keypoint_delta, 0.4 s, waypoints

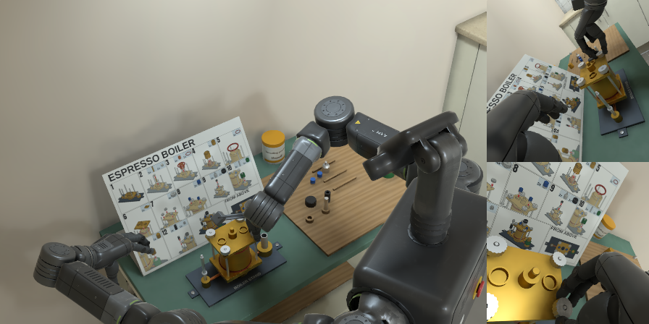R -34 1128 1002, 0 100 4, -10 -4 99, 15, tips 12 32 124, 24 62 126, 6 61 125, -10 43 56, -22 42 51. L -319 1072 857, 19 96 21, -61 28 -74, 96, tips 15 12 123, 21 -106 124, 4 -106 125, -13 -107 122, -28 -104 102. Base. Camera 1281, -4 66 75, 100 6 0

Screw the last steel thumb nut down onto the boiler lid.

R499500500495500514507501485t511522492i497486495m500491496r500500500l500500500 L500500500 B500500500
